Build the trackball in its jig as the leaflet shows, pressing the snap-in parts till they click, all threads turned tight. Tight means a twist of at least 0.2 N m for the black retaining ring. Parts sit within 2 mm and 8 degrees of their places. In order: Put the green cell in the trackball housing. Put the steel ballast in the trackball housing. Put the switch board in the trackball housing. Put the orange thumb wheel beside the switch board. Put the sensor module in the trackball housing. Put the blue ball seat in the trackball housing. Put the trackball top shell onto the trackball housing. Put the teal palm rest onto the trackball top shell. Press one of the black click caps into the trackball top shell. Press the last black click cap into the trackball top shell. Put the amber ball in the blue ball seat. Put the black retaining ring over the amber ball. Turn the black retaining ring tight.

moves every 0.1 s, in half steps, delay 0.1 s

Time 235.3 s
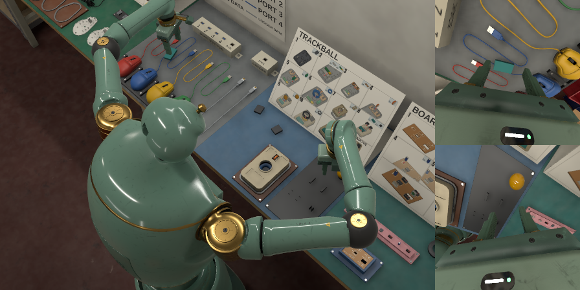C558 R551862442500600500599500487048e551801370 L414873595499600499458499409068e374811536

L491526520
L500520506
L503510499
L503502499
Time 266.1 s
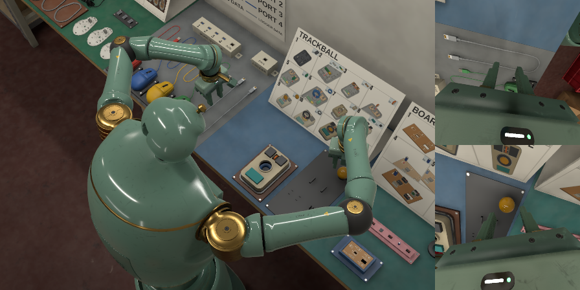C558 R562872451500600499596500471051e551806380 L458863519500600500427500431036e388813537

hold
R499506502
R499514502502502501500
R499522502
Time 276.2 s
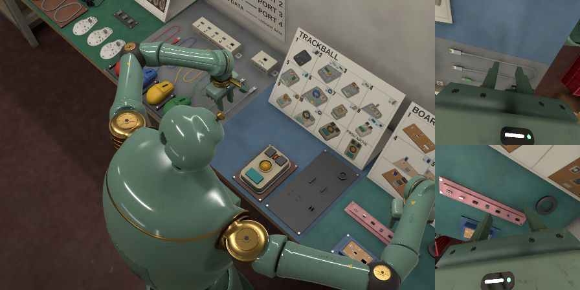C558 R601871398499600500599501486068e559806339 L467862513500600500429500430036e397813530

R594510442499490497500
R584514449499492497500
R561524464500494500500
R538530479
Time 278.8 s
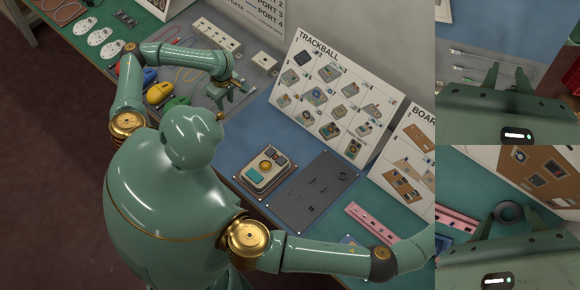C558 R624887387500600500600500494068e562814353 L467863513500600500429500430036e397813530

R500498500500500500460
R500500500500500500460
R498500499500500500460
R499498497500500500490
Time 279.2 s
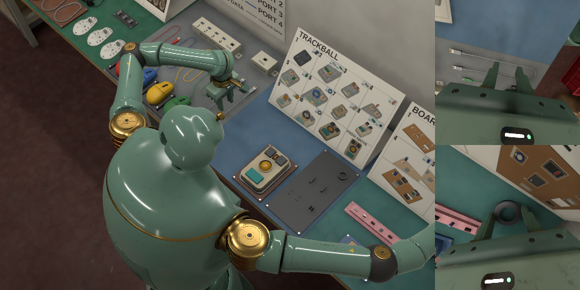C558 R624887387500600500600500494056e562814353 L467863513500600500429500430036e397813530

R499498497500500500490
R500500500500502500490
hold
hold
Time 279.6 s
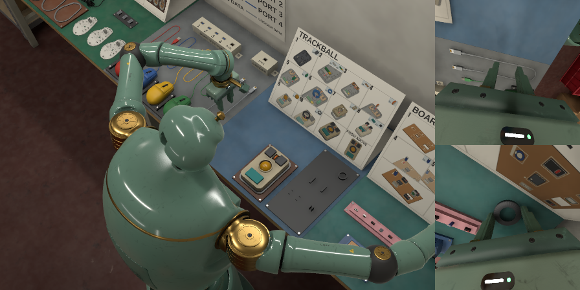C558 R624887387500600500600500493056e562814353 L467863513500600500429500430036e397813530

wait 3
R498492499
R498484499
R501468498
R498454499
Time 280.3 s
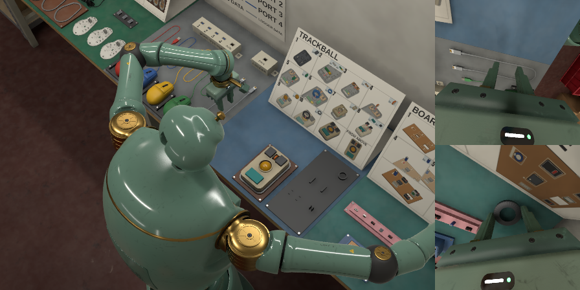C558 R624886387500600500600500493056e562813352 L467863513500600500429500430036e397813530

R492444503
R481442510
R461458523
R439474536e493478469
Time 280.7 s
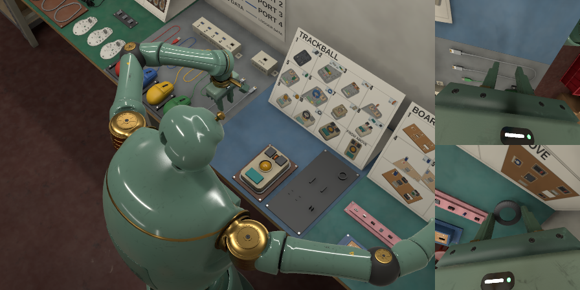C558 R622875388500600500600500493056e562808349 L467863513500600500429500430036e397813530

R419488548500502500500
R406494553502504501500
R405498557501504503500
R402500558
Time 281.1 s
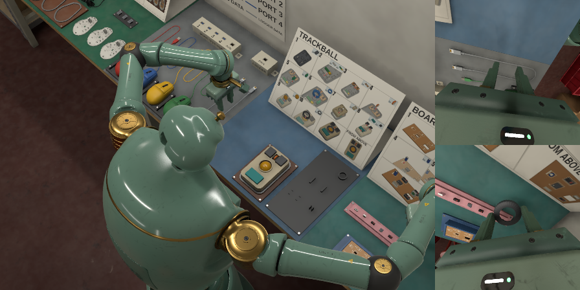C558 R606871397501600500600499491056e560805342 L467863513500600500429500430036e397813530

R402500558499502502500
R402500558
R403500556501504503500
R403500556
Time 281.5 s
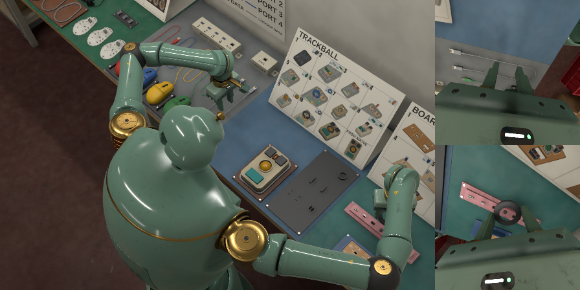C558 R585871410501600499599499490056e561805343 L467863513500600500429500430036e397813530

R402500558502502501500
R404500559502502501500
R403500556501504503500e510498557
R403498556
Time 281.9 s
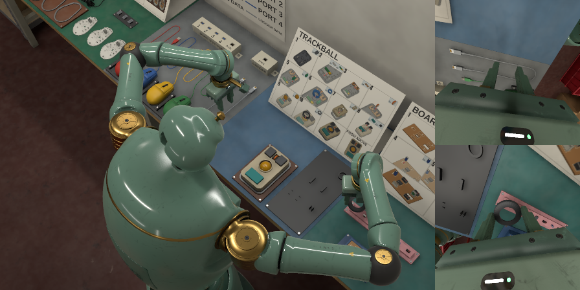C558 R565871422501600500599499488056e562806350 L467863513500600500429500430036e397813530

R403498556499502502500
R405500557499502502500
R405500557502502501500
R405498557502502501500
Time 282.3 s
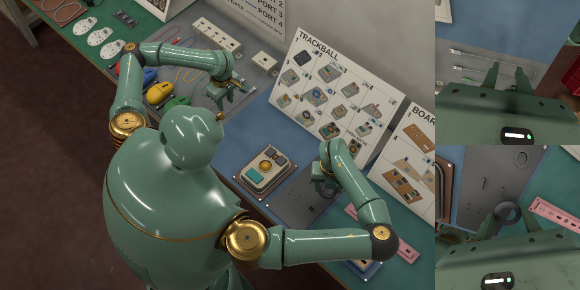C558 R544871434500600499599500485056e564806365 L467863513500600500429500430036e397813530

R405498555502504501500
R403500555
R405500557499502502500
R405498557499502502500
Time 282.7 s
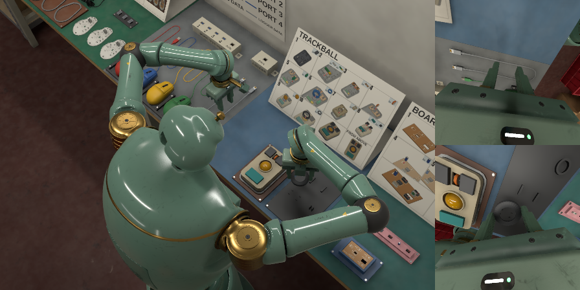C558 R523871446500600499599500483056e561808385 L467863513500600500429500430036e397813530

R411500551
R422502547502502501500
R444502534
R467502519
